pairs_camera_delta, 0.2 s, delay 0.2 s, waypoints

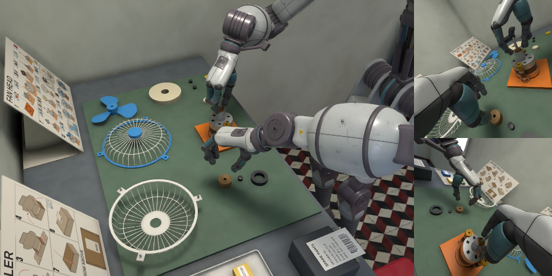R 45 -107 1145, 0 75 66, -61 53 -60, 15, tips 21 33 153, 23 83 154, 8 54 90. L 51 68 1017, -17 66 73, 89 42 -17, 44, tips 21 -26 153, 34 -90 154, 9 -90 154. Base. Camera 844, -2 -73 -68

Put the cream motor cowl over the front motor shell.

R: position x=+0 y=-6 z=-5 grip=+1 thumb thumb_x=+0 thumb_y=+0 thumb_z=+0 index index_x=+0 index_y=-1 index_z=+0 middle middle_x=+0 middle_y=+0 middle_z=+2 | L: position x=+0 y=-1 z=+0 rotation rx=+0.0 ry=-0.1 rz=-0.2 grip=+1 thumb thumb_x=+0 thumb_y=+0 thumb_z=+0 middle middle_x=+0 middle_y=+0 middle_z=+0 | base forward=+0 left=+0 turn_left=+0.0
